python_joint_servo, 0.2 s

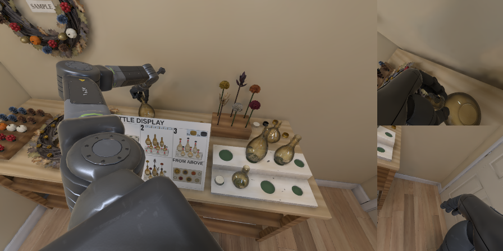R joints -53 65 67 127 83 -71 3, 300 -438 1085, 0 0 -100, 98 20 0, 96, tips 15 -12 123, 21 106 124, 4 106 125, -13 107 122, -28 104 102. L joints 69 89 -93 68 59 -68 98, 272 783 951, 0 0 -100, 27 -96 0, 13, tips 16 -34 123, 24 -60 124, 5 -64 125, -10 -40 61, -21 -40 55. Torso joints 387. Base. Head 53 46. Camera 38 66 1480, 42 55 -72, 79 -61 0
right.servo_j([-0.933, 1.137, 1.178, 2.222, 1.445, -1.234, 0.056])
right.gripper.move(0.096)
right.move_thumb(0.015, -0.012, 0.123)
right.move_index(0.021, 0.106, 0.124)
right.move_middle(0.004, 0.106, 0.125)
right.move_ring(-0.013, 0.107, 0.122)
right.move_little(-0.028, 0.104, 0.102)
left.servo_j([1.203, 1.551, -1.617, 1.183, 1.030, -1.191, 1.711])
left.gripper.move(0.013)
left.move_thumb(0.016, -0.034, 0.123)
left.move_index(0.024, -0.060, 0.124)
left.move_middle(0.005, -0.064, 0.125)
left.move_ring(-0.010, -0.040, 0.061)
left.move_little(-0.021, -0.040, 0.055)
torso.move(0.387)
base.move(0.000, 0.000, 0.000)
head.move(0.919, 0.797)

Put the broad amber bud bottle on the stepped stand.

left.servo_j([1.204, 1.553, -1.615, 1.186, 1.030, -1.193, 1.711])
left.gripper.move(0.000)
left.move_thumb(0.017, -0.052, 0.117)
left.move_index(0.022, -0.054, 0.122)
left.move_middle(0.006, -0.052, 0.120)
left.move_ring(-0.010, -0.040, 0.059)
left.move_little(-0.021, -0.040, 0.053)
